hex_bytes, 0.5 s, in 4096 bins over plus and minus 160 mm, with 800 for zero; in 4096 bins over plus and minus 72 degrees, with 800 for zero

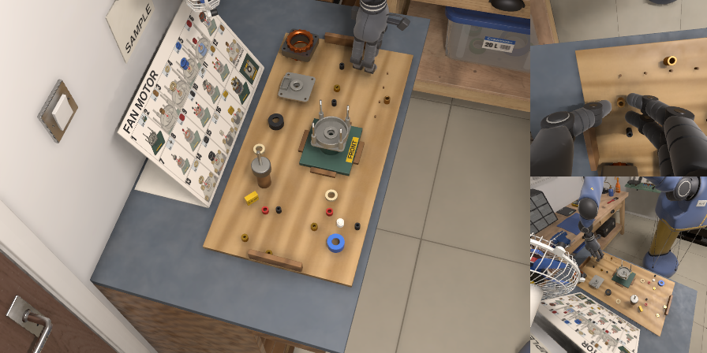R 136 1274 1048, 1 100 0, -45 0 -89, 22, tips 0 -23 177, 15 21 178, -15 21 178. Base. Camera 1330, -9 87 49, 100 10 0

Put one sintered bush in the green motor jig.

7FA8038E0800800800DAB800800800800800800800800800800800800
